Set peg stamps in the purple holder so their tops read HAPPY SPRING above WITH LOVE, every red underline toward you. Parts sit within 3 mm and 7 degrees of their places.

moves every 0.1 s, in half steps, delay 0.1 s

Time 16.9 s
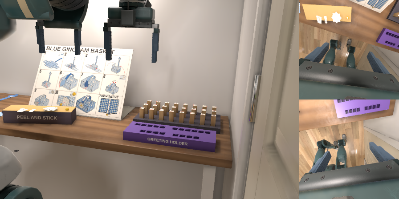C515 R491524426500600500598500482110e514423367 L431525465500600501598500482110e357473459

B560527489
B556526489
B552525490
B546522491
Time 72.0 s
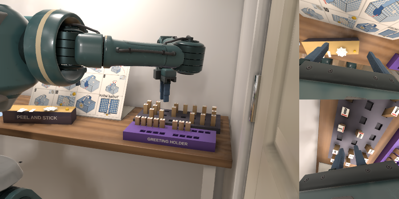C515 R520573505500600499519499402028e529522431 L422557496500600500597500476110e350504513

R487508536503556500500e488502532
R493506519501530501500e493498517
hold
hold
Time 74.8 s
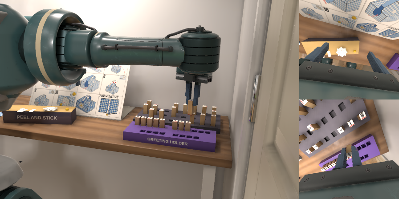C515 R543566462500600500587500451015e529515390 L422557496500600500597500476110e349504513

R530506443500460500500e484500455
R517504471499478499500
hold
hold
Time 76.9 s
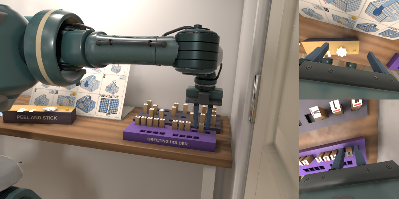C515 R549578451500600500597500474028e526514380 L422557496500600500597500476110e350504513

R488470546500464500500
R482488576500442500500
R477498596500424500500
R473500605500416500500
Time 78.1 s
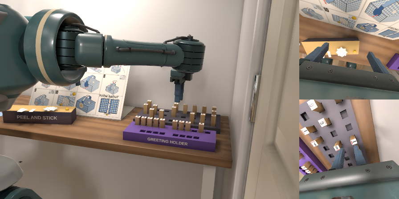C515 R535574505499600500535501593028e529521430 L422557496500600500597500476110e350504513

hold
R500500500
hold
R500504500
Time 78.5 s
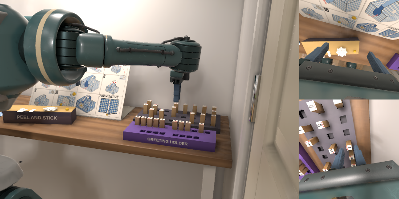C515 R534575509500600500525500597028e528521434 L422557496500600500597500476110e350504513

R501520499
R500536497
R500536497
R499526499500502500472
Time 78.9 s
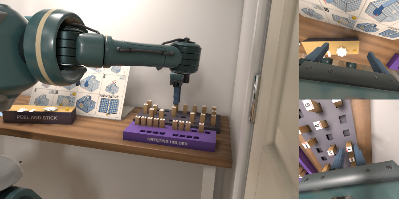C515 R534578508500600500525500597028e528523434 L422557496500600500597500476110e350504513

R500512500
hold
hold
R500496500
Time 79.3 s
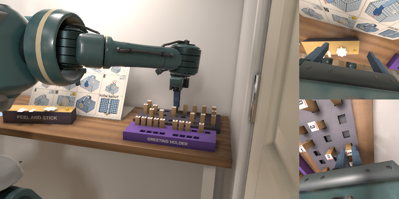C515 R534582508500600500526500596015e528524434 L422557496500600500597500476110e350504513

R500480500e501486501
R500458500
R502436496
R502428487
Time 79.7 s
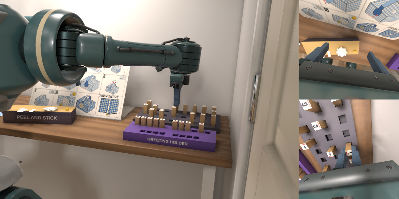C515 R534578508500600500526500596015e528521433 L422557496500600500597500476110e350504513

R505444461
R511468431
R518486400
R519498381
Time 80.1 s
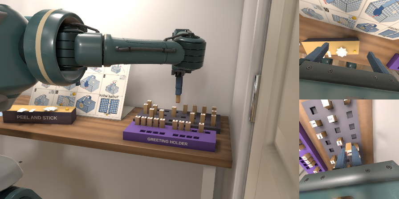C515 R536565498500600501526499596015e531518420 L422557496500600500597500476110e350504513

R519502372
R519504372
R522504372
R519506378
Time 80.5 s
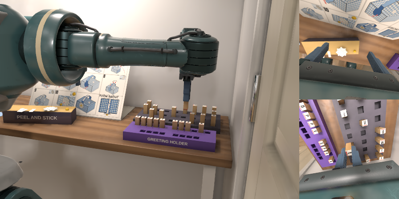C515 R540566470500600501526499596015e530516392 L422557496500600500597500476110e349504513

R515506403e475494412
R511506434
R506504468
hold
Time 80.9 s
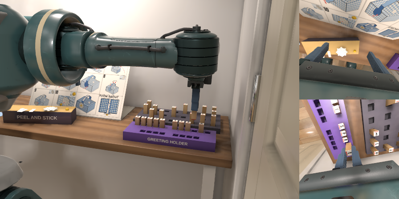C515 R543566452500600501526499596015e525515378 L422557496500600500597500476110e349504513

hold
R500500500
R501504499
R501522499
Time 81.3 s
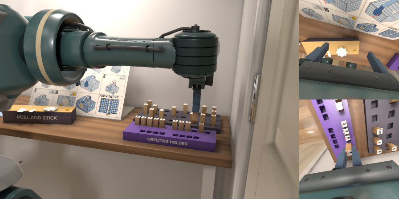C515 R543567451500600500526500596015e525515378 L422557496500600500597500476110e350504513

R501542501
R501544501
R500538500
R500534500500498500500
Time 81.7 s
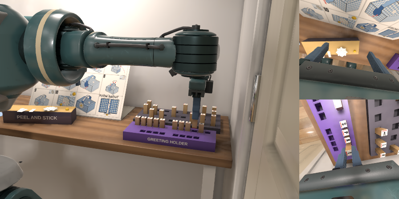C515 R543575451500600500526500596015e525514378 L422557496500600500597500476110e350504513

R499532501
R500526500
R500518500500502500513
hold
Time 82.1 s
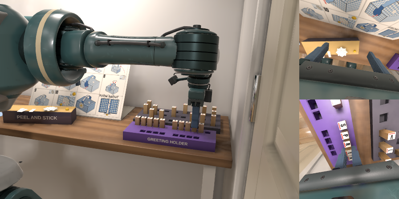C515 R543580451500600500525500597015e525514379 L422557496500600500597500476110e350504513

R500502500
hold
R500496500
R500472500
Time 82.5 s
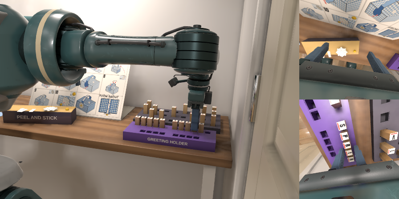C515 R543582451500600500526500597028e525514379 L422557496500600500597500476110e350504513

R497450503
R485454519
R467472541
R448486568
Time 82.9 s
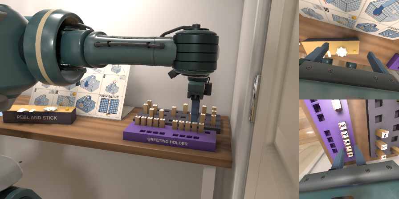C515 R542574453500600500526500597028e526514379 L422557496500600500597500476110e350504513

R433496587
R426502594
R424502595
R424502595
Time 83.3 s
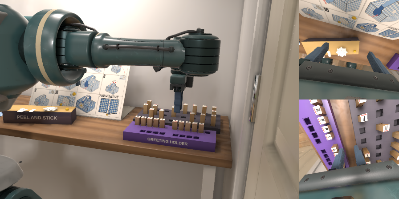C515 R529572470500600500526500597028e530517395 L422557496500600500597500476110e350504513

R424504595e504508609
R426504597e496504609
R429502594
R442506573
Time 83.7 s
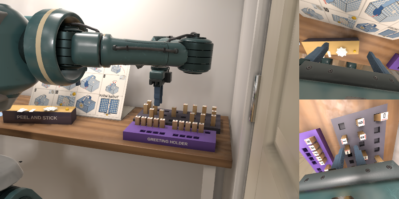C515 R510573494500600500526500597028e530519424 L422557496500600500597500476110e350504513

R459508550
R479506524
hold
hold
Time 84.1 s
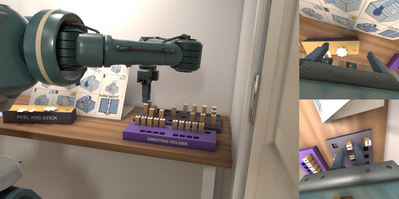C515 R503574503500600500526500596028e528520432 L422557496500600500597500476110e350504513

hold
R501520501
R501538501
R500538500
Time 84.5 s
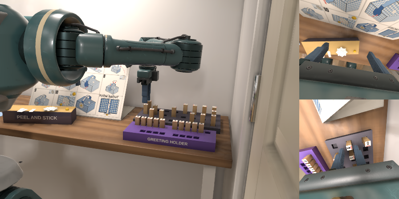C515 R503577503500600500526500597028e528522432 L422557496500600500597500476110e349504513

R500526500500500500472
R500514500
hold
hold
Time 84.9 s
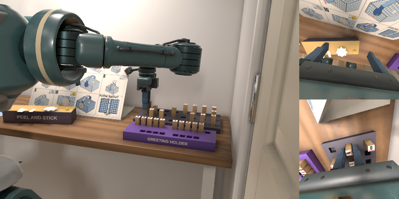C515 R503582503500600500526500597017e528523432 L422557496500600500597500476110e349504513

R500496500
R500478500
R500456500500502500500
R503436497500516500500
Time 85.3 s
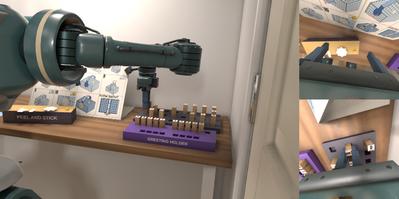C515 R503579503500600500526500596015e528522432 L422557496500600500597500476110e350504513

R506430492500534500500
R518446478500550500500e507478481
R532466466500560500500e511482461
R546486453499576501500
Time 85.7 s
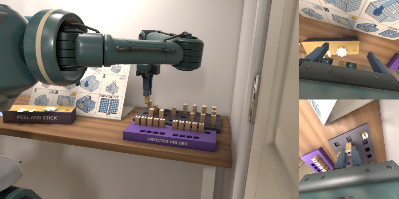C515 R505567501500600500548500588015e529518430 L422557496500600500597500476110e349504513

R554496443499590501500
R556502439500596500500
R556502439500598500500
R556502439500598500500
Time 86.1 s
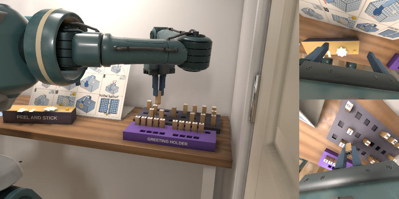C515 R516565489500600500591500542015e531517416 L422557496500600500597500476110e350504513

R556500439500598500500
R557502441500598500500
R558502439500598503500
R558502439499598501500
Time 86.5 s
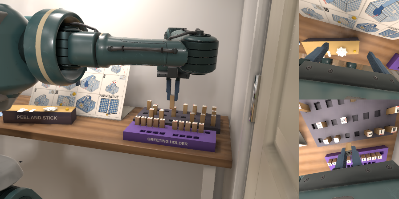C515 R529566474500600500592500462015e531516398 L422557496500600500597500476110e349504513

R556502439500598500500
R556502439500598500500e487498444
R557500441500598500500e487500450
R557502441500598500500e487500455
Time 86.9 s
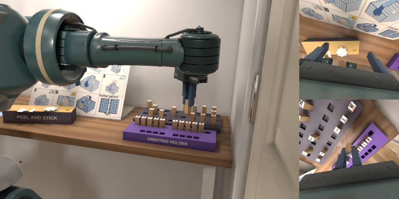C515 R540566462500600500551500414015e529515388 L422557496500600500597500476110e349504513

R555502442500594500500e487500458
R544504453500576500500
R530504468500552500500
R515504484499526499500
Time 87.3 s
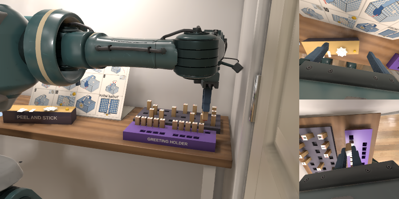C515 R552566450500600501486500401015e526515380 L422557496500600500597500476110e349504513

hold
R500500500500500500500
hold
R500504500
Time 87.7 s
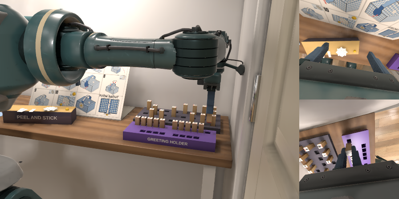C515 R553567448500600500474500403015e525515379 L422557496500600500597500476110e350504513

R499522501
R499542501
R500546503
R500538503
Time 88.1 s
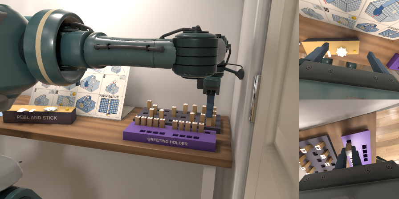C515 R553571448500600500474500403015e525515379 L422557496500600500597500476110e350504513

R500534500
R499532499
R500526500
R500518500500500500513
